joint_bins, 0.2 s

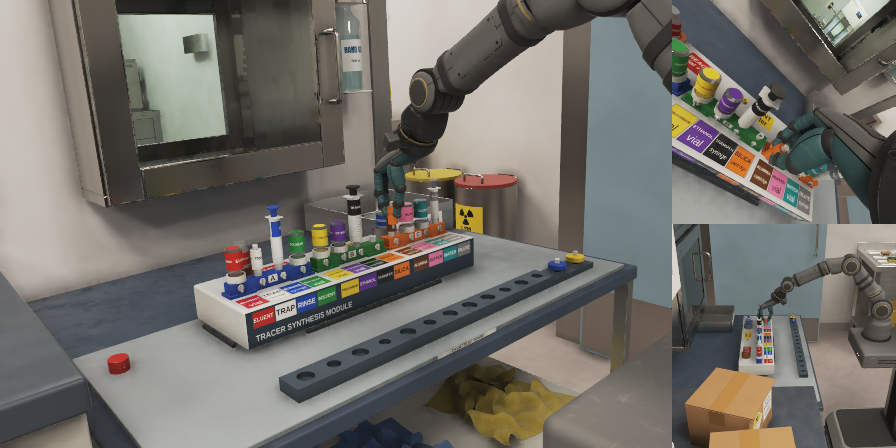R joints 12 32 3 85 -2 26 1, 619 -75 924, -1 1 -100, 99 -15 -1, 8, tips 12 29 105, 20 48 106, 6 50 105. Torso joints 501. Base. Camera -69 567 1145, 77 -59 -25, -62 -78 -7

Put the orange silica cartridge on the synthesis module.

119 140 122 109 124 135 138 0 128 128 128 128 128 128 128 128 128 128 128 128 128
